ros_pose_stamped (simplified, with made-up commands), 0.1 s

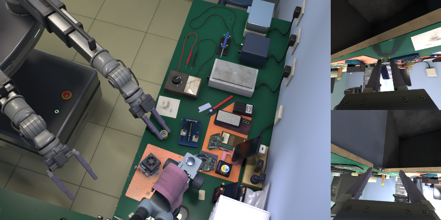R 604 -418 25, 75 -33 -57, 40 92 0, 80. L 772 -152 25, 77 -29 -57, 36 93 0, 24. Camera 936 -665 1157, -15 46 -87, 93 36 3
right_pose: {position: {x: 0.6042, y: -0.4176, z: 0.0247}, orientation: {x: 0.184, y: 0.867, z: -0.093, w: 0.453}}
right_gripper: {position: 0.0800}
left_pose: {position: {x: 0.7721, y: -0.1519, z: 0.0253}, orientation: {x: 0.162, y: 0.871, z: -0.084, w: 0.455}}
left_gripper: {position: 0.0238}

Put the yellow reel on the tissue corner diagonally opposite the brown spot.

right_pose: {position: {x: 0.6041, y: -0.4176, z: 0.0248}, orientation: {x: 0.184, y: 0.867, z: -0.093, w: 0.453}}
left_pose: {position: {x: 0.7654, y: -0.1097, z: 0.0390}, orientation: {x: 0.159, y: 0.856, z: -0.090, w: 0.484}}
left_gripper: {position: 0.0159}
